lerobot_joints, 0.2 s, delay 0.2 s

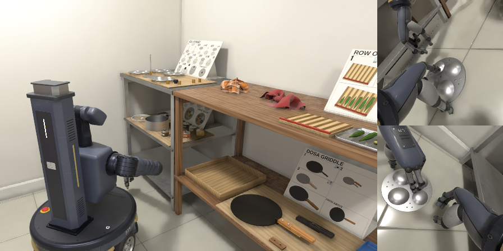R joints 63 6 -95 70 46 -52 43, 541 85 74, -12 -9 -99, 81 57 -15, 23, tips 15 28 125, 24 66 125, 7 66 125, -10 40 66, -21 39 60. L joints 44 50 -79 74 -59 35 99, 500 232 18, 4 -12 -99, -34 93 -13, 96, tips 15 13 123, 24 -104 125, 6 -106 125, -10 -40 66, -21 -39 60. Torso joints 29. Base. Camera -976 -900 1168, 90 30 -33, 33 -95 2
{"right_j1.pos": 62.5, "right_j2.pos": 5.8, "right_j3.pos": -94.9, "right_j4.pos": 69.8, "right_j5.pos": 46.1, "right_j6.pos": -51.5, "right_j7.pos": 42.8, "right_grip.pos": 24, "right_thumb_x.pos": 14.8, "right_thumb_y.pos": 28.2, "right_thumb_z.pos": 124.5, "right_index_x.pos": 23.8, "right_index_y.pos": 66.1, "right_index_z.pos": 125.1, "right_middle_x.pos": 6.6, "right_middle_y.pos": 66.2, "right_middle_z.pos": 124.9, "right_ring_x.pos": -10.1, "right_ring_y.pos": 40.2, "right_ring_z.pos": 66.0, "right_little_x.pos": -21.5, "right_little_y.pos": 38.8, "right_little_z.pos": 59.7, "left_j1.pos": 43.9, "left_j2.pos": 49.7, "left_j3.pos": -79.0, "left_j4.pos": 73.9, "left_j5.pos": -59.1, "left_j6.pos": 35.5, "left_j7.pos": 99.0, "left_grip.pos": 100, "left_thumb_x.pos": 14.9, "left_thumb_y.pos": 12.5, "left_thumb_z.pos": 122.8, "left_index_x.pos": 23.7, "left_index_y.pos": -104.5, "left_index_z.pos": 124.8, "left_middle_x.pos": 6.4, "left_middle_y.pos": -106.0, "left_middle_z.pos": 125.0, "left_ring_x.pos": -9.7, "left_ring_y.pos": -40.0, "left_ring_z.pos": 66.4, "left_little_x.pos": -21.5, "left_little_y.pos": -39.2, "left_little_z.pos": 59.5, "t1.pos": 28.6, "forward.pos": 0.0, "left.pos": 0.0, "turn_left.pos": 0.0}

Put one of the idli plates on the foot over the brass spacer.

{"right_j1.pos": 53.6, "right_j2.pos": 4.6, "right_j3.pos": -94.7, "right_j4.pos": 70.1, "right_j5.pos": 21.3, "right_j6.pos": -53.2, "right_j7.pos": 68.5, "right_grip.pos": 24, "right_thumb_x.pos": 14.8, "right_thumb_y.pos": 28.7, "right_thumb_z.pos": 124.5, "right_index_x.pos": 23.7, "right_index_y.pos": 65.8, "right_index_z.pos": 125.6, "right_middle_x.pos": 6.6, "right_middle_y.pos": 66.3, "right_middle_z.pos": 124.9, "right_ring_x.pos": -10.1, "right_ring_y.pos": 40.2, "right_ring_z.pos": 65.9, "right_little_x.pos": -21.2, "right_little_y.pos": 38.8, "right_little_z.pos": 59.8, "left_j1.pos": 43.7, "left_j2.pos": 49.5, "left_j3.pos": -79.0, "left_j4.pos": 73.6, "left_j5.pos": -59.0, "left_j6.pos": 35.5, "left_j7.pos": 98.8, "left_grip.pos": 100, "left_thumb_x.pos": 14.9, "left_thumb_y.pos": 12.2, "left_thumb_z.pos": 122.6, "left_index_x.pos": 23.1, "left_index_y.pos": -106.2, "left_index_z.pos": 124.5, "left_middle_x.pos": 6.4, "left_middle_y.pos": -106.0, "left_middle_z.pos": 124.9, "left_ring_x.pos": -9.8, "left_ring_y.pos": -40.5, "left_ring_z.pos": 66.4, "left_little_x.pos": -20.9, "left_little_y.pos": -39.2, "left_little_z.pos": 59.8, "t1.pos": 28.7, "forward.pos": -0.1, "left.pos": 0.0, "turn_left.pos": 0.0}
